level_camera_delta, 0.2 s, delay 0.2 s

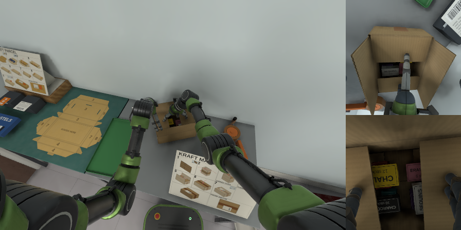R 17 821 573, -3 99 17, 98 0 22, 126, tips 0 -77 145, 12 74 146, -12 75 146. L -94 707 515, 22 95 22, -22 -17 96, 126, tips 0 94 133, 12 -93 135, -12 -92 135. Base. Camera 936, 0 81 59, 100 0 0

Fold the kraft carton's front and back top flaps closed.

R502504501500500500499t500503502i500500500m500498501 L507545504500501500500t500509493i500491494m500490493 B500500500
